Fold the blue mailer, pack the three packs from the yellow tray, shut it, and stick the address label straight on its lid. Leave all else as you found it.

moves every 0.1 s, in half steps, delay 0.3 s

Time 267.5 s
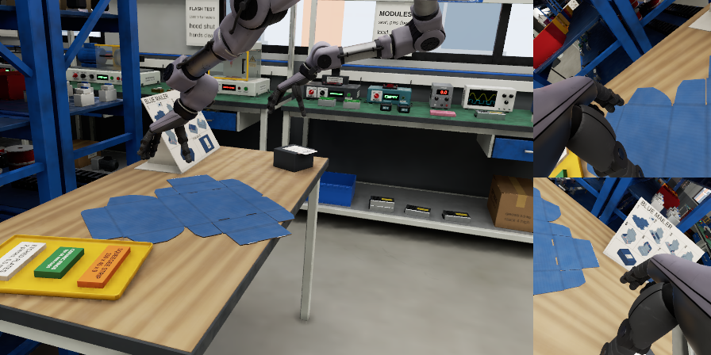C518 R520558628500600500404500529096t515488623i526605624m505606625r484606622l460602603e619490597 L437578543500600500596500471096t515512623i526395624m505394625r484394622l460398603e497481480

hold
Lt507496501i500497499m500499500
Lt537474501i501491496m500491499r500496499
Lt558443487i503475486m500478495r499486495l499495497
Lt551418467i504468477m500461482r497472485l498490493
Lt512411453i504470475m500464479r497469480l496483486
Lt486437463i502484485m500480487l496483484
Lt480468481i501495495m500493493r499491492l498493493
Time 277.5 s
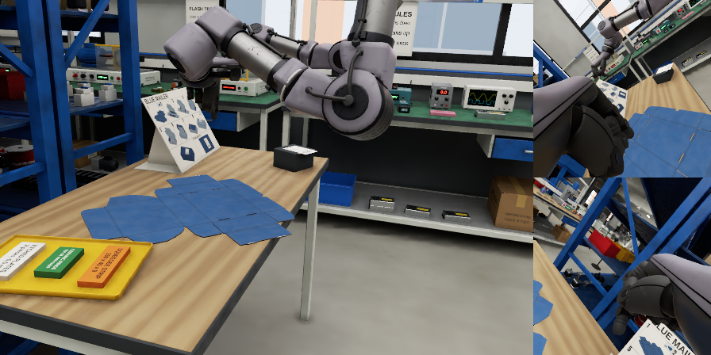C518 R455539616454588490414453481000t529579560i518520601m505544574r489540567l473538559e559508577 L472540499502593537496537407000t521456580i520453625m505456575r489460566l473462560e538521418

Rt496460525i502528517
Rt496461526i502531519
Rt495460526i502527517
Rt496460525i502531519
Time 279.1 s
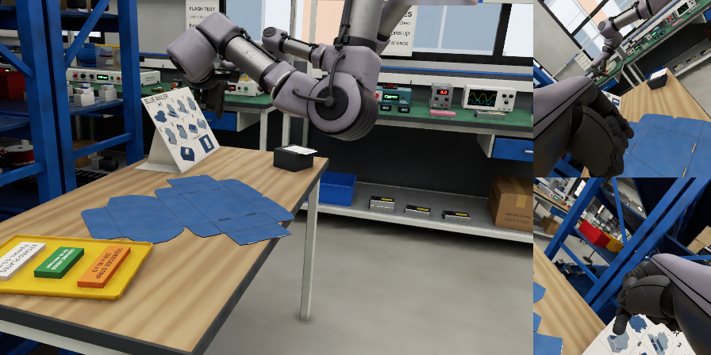C518 R464542626454588493413453486000t529579561i518520601m505544574r489540567l473538559e568510582 L474542508504593537490537408000t521456580i520453625m505456575r489460566l473462560e533523425

R500552500t496462526i502528517e500542500 L500552500e503544502
R500546500t495460526i502532519e500542500 L500546500e502542501
R500540500t496460525i502528518e500542500 L500540500e500542500
R500542500t496462526i502532520e500542500 L500542500e500542500
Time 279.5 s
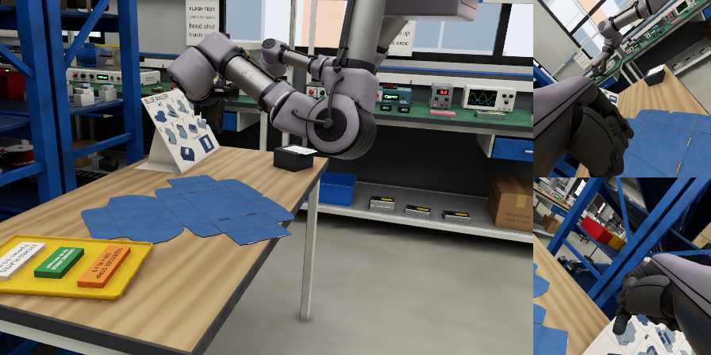C518 R464552626454588493413453486000t529579561i518519600m505544574r489540567l473538559e568518582 L474552508504593537490537408000t521456580i520453625m505456575r489460566l473462560e533531425

R500542500t495460526i502528518e500542500 L500542500e500542500
R500542500t496460525i502531519e500542500 L500542500e500542500
R500540500t496462526i502528517e500542500 L500540500e500542500
R500542500t495460526i502531519e500542500 L500542500e500542500
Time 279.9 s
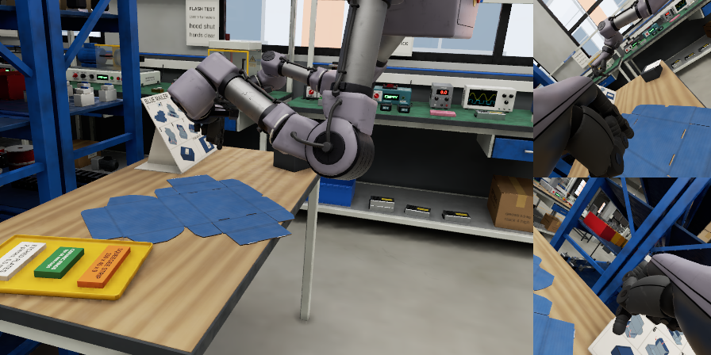C518 R464561626454588493413453486000t529579561i518520601m505544574r489540567l473538559e567527582 L474561508504593537490537408000t521456580i520453625m505456575r489460566l473462560e533540425

R500540500t496460525i502528517e500542500 L500540500e500542500
R500542500t496462526i502531519e500542500 L500542500e500542500
R500540500t495460526i502528517e500542500 L500540500e500540500
R500542500t496460525i502532519e500542500 L500542500e500542500
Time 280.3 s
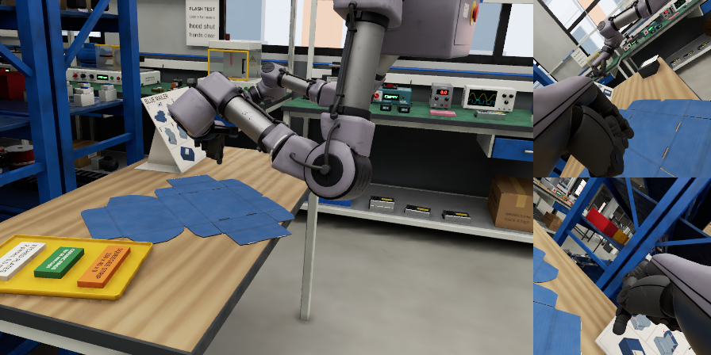C518 R464571626454588493413453486000t529579561i518519601m505544574r489540567l473538559e567536582 L474570508504593537490537408000t521456580i520453625m505456575r489460566l473462560e533549425

R500542500t496462526i502528518e500542500 L500542500e500542500
R500542500t495460526i502532520e500540500 L500542500e500540500
R500540500t496460525i502528518e500540500 L500540500e500540500
R500540500t496462526i502531519e500540500 L500540500e500540500
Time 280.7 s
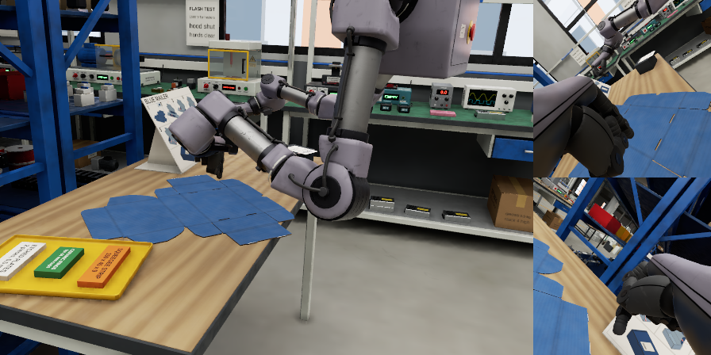C518 R464580626454588493413453486000t529579561i518519600m505544574r489540567l473538559e567545582 L474580508504593537490537408000t521456580i520453625m505456575r489460566l473462560e533558425

R500540500t495460526i502528517e500540500 L500540500e500540500
R500538500t496460525i502531519e500540500 L500538500e500540500
R500538500t496462526i502528518e500542500 L500538500e500540500
R500540500t495460526i502532520e500542500 L500540500e500542500
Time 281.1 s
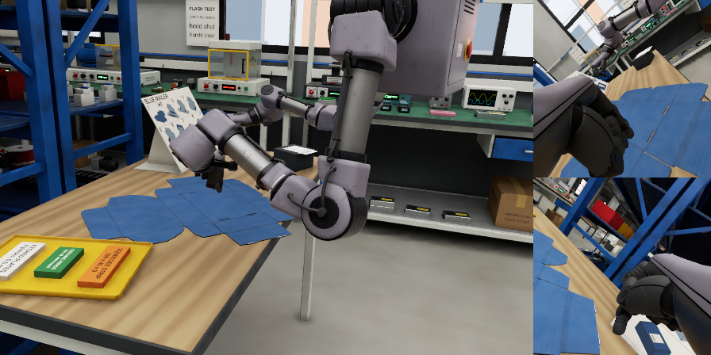C518 R464589626454588493413453486000t529579561i518519600m505544574r489540567l473538559e567554582 L474588508504593537490537408000t521456580i520453625m505456575r489460566l473462560e533567425

R500542500t496460524i502528518e500540500 L500540500e500540500
R500542500t496462526i502531519e500542500 L500542500e500542500
R500540500t495460526i502527517e500542500 L500540500e500542500
R500538500t495460524i502531519e500542500 L500538500e498542499
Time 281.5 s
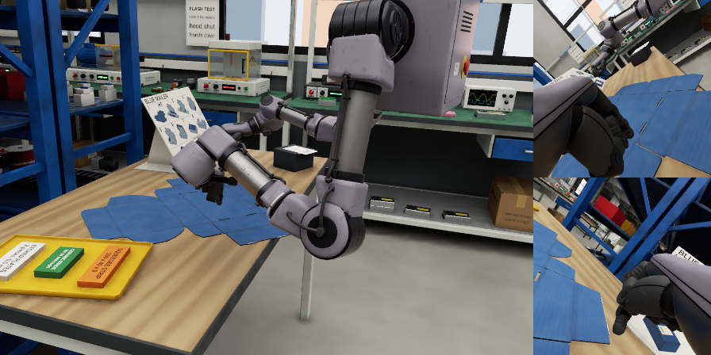C518 R464597626454588493413453486000t529579561i518520601m505544574r489540567l473538559e568563582 L474597508504593537490537408000t521456580i520453625m505456575r489460566l473462560e533576425

R500530500t496462526i502527517e500542500 L500532500e497540498
R500522500t495460526i502531519e500532500 L500522500e497532498
R500514500t495460524i502527517e500518500 L500512500e498518499
Rt496462526i502531518
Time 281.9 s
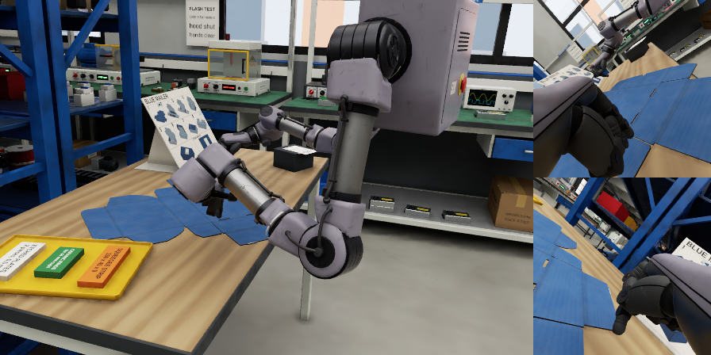C518 R464606626454588493413453486000t529579561i518520601m505544574r489540567l473538559e567572582 L474606508504593537490537408000t521456580i520453625m505456575r489460566l473462560e533585425

Rt495460526i502527517
Rt495460524i502531519 L500502500
Rt496462526i502528517
Rt495460526i502531518
R501508498t495460524i502527517 L501508498
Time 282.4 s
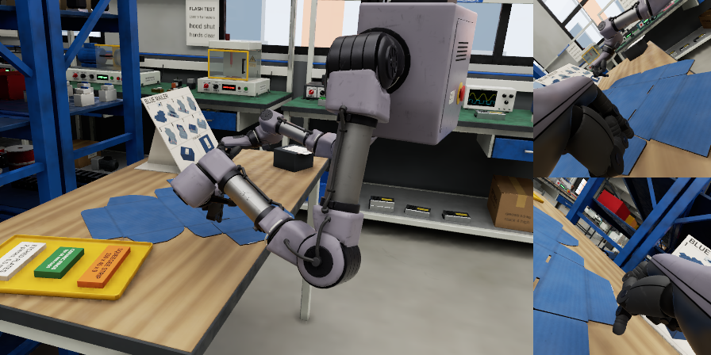C518 R464608626454588493413453486000t529579561i518520601m505544574r489540567l473538559e568577582 L474608508504593537490537408000t521456580i520453625m505456575r489460566l473462560e533589425

R502532497t496462526i502532520 L505532496
R501548494500498500500t495460526i502528518 L509548494
R502538497t495460524i502531519 L506538494500498500500
R500520500t496462526i502528517 L501522498
R499512502t495460526i502531519 L500512500
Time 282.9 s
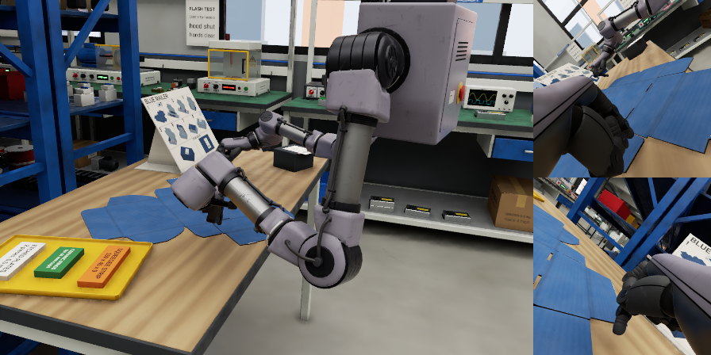C518 R464611625454588493413453486000t529579561i518519601m505544574r489540567l473538559e568577582 L474611508504593537490537408000t521456580i520453625m505456575r489460566l473462560e534589425

R500510500t495460524i502528518 L500510500
R501508498t496462526i502532520
Rt495460526i502528517
Rt495460524i502531519
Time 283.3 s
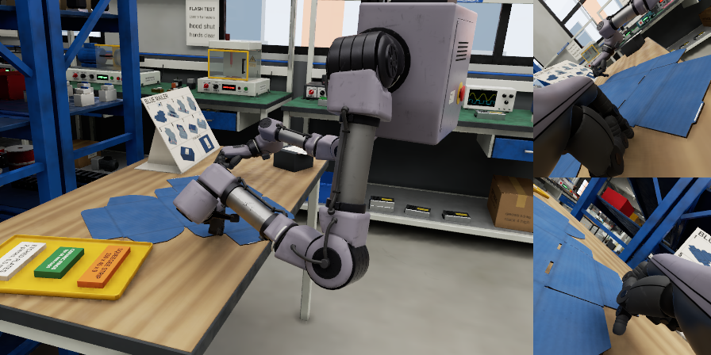C518 R464616625454588493413453486000t529579561i518519600m505544574r489540567l473538559e567577582 L475617507504593537491538408000t521456580i520453625m505456575r489460566l473462560e536590425

Rt496462525i502528517
Rt495460526i502532519 L500502500
R500504500t495460524i502528517 L500506500
R500506500t496462525i502532520 L500508500
R500504500t495460526i502528518
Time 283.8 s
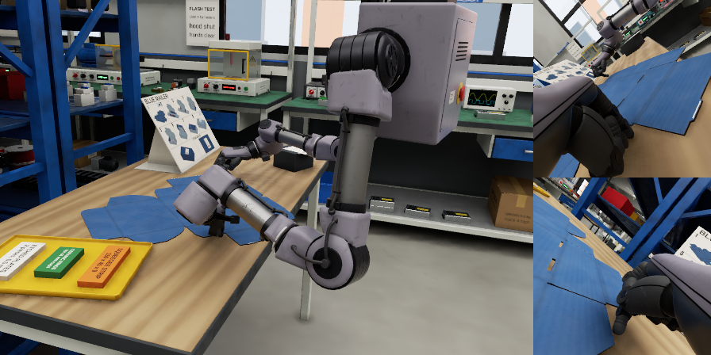C518 R464617625454588493413453486000t529579561i518519600m505544574r489540567l473538559e567577581 L475617507504593537491537408000t521456580i520453625m505456575r489460566l473462560e537590425

Rt495460524i502532520
Rt496462525
Rt495460526i503540522
Rt495460524 L501506503
R498498492t496462525i504546523 L501504510
R497496486498500499500t495460526i503543522 L502502515
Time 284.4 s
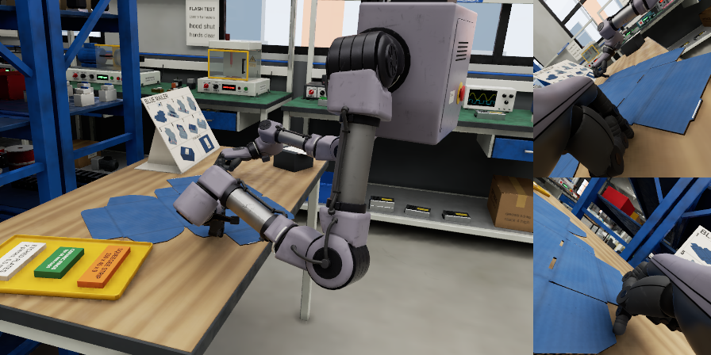C518 R464618625454588493413453486000t529579561i518519600m505544574r489540567l473538559e567577582 L475617507504593538491538408000t521456580i520453625m505456575r489460566l473462560e537590425

R497496486t495460524i503540521 L504502517
R502498489t496462525i502530518 L502502513500502500500i500498501
R519500493t495460525i502532519 L494502501
R536500494t495460524i502528517 L487502494500500500500
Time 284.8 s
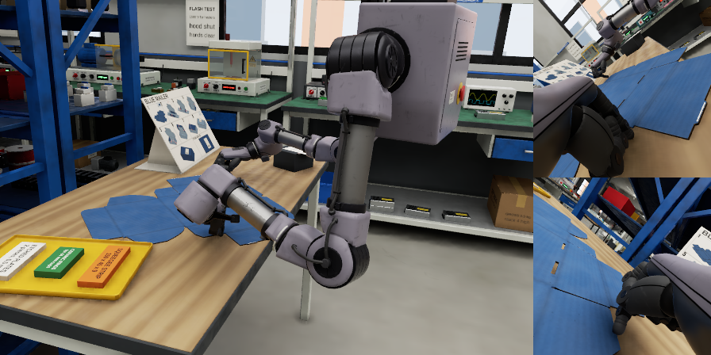C518 R463618623454589492413453486000t529579561i518520601m505544574r489540567l473538559e567577580 L475617509504593537491537408000t521456580i520454624m505456575r489460566l473462560e537590428

R550500495t496462525i502531519 L480500490i500498501
R560500494t495460526i502528518 L475500492
R562500491t495460524i502532520 L472500492
R566502489t496462525i502528517 L474502493
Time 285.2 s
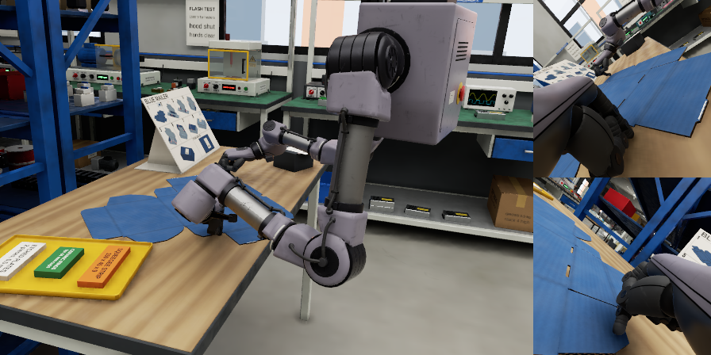C518 R469617621454589492413454486000t529579561i518519600m505544574r489540567l473538559e571580579 L473617509504593537491537408000t521456580i520453625m505456575r489460566l473462560e536591429

R570502485t495460525i502531519 L473502495
R573502481t495460524i502527517 L472502497i500501500
R572500478t496462525i502532519 L471502498
R570500477t495460525i502527517 L471500501i500502499
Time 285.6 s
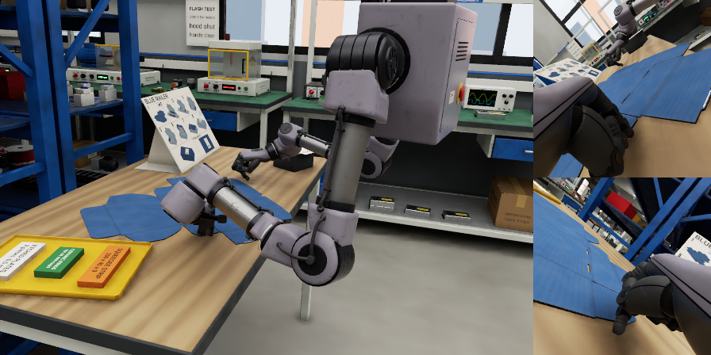C518 R482617619454589493413454486000t529579561i518519600m505544574r489540567l473538559e586585578 L468617508504593537491538408000t521456580i521451625m505456575r489460566l473462560e530589426

R568500476t495460524i502532519 L475500503
R564500476t496462525i502528518 L478500505
R558500474t495460525i502532519 L479502508
R553502474t495460524i502528518 L480500509i500498501
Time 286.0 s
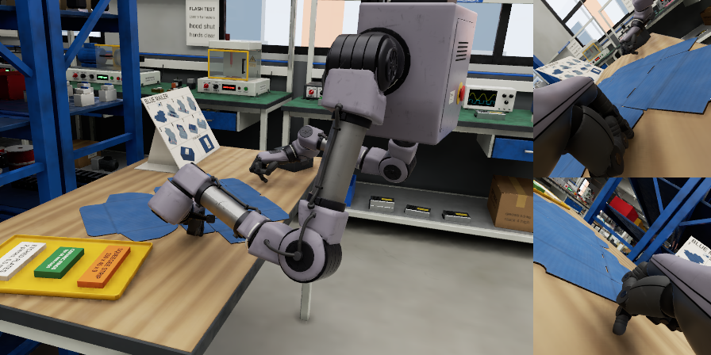C518 R498617614454589493413454486000t529579561i518519600m505544574r489540567l473538559e604586576 L462617507504593537491538408000t521456580i520454624m505456575r489460566l473462560e524588427

R548502475t495462525i502532519 L483500508
R538500481t495460525i502528518 L486502508
R519500488t495460524i502532520 Li500497501
R506498499t495462525i502528518 L496498502
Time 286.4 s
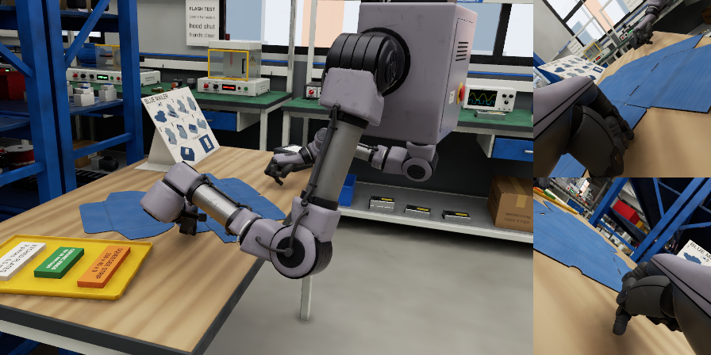C518 R510617609454589492413454486000t529578561i518519600m505544574r489540567l473538559e621584576 L457617509504593537491538408000t521456580i520455624m505456575r489460566l473462560e521588429

R503490507t495460525i502532520 L496490495
R505476510t495460524i502528517 L494476491
R506452509t495462525i502532519 L494452494i500499500
R504442505t495460525i502528518 L495442497
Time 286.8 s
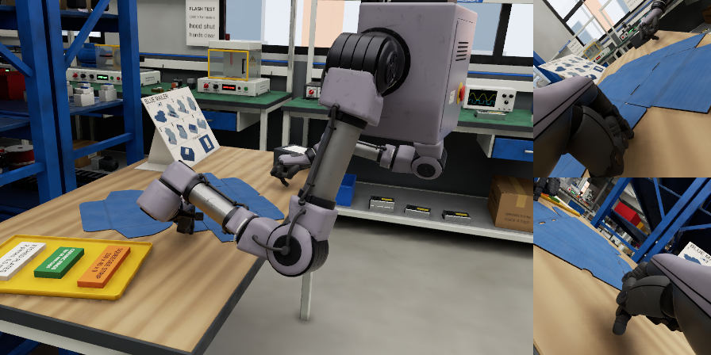C518 R514617607454588492413453486000t529579561i518519600m505544574r489540567l473538559e627582576 L456617509504593537491537408000t521456580i520453624m505456575r489460566l473462560e519588431

R502462504t495460524i502532520 L497462498
Rt495462525i502528518 Li500498501
Rt495460525i502532519 Li500498501
Rt495460524i502528518
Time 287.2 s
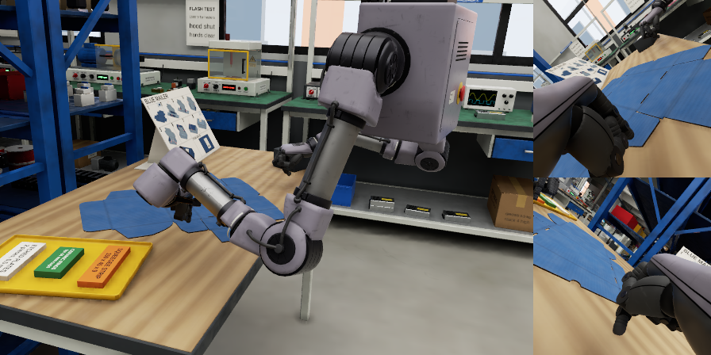C518 R515607608454589492413454486000t529579561i518519600m505544574r489540567l473538559e631578581 L454607508503593537491537408000t521456580i520455624m505456575r489460566l473462560e516586428

Rt498466523i502527518
Rt497464532i503536521
Rt497460548i505560525
Rt495441564i507577523
Rt493416560i508588519
